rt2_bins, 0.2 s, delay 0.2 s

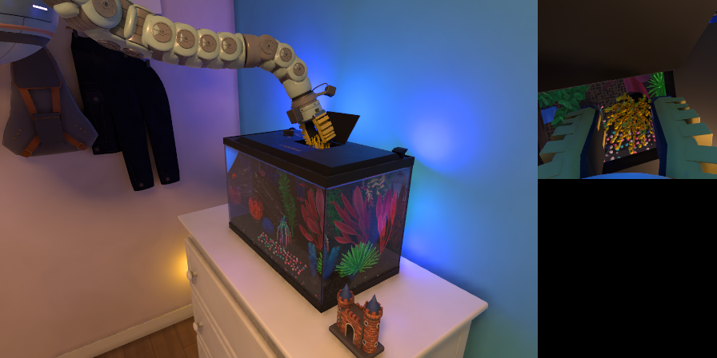R 674 324 310, 41 3 -91, 67 -69 28, 38. Camera 735 -506 482, -23 92 -32, 97 23 -2

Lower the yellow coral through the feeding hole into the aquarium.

0 128 128 114 128 128 128 159
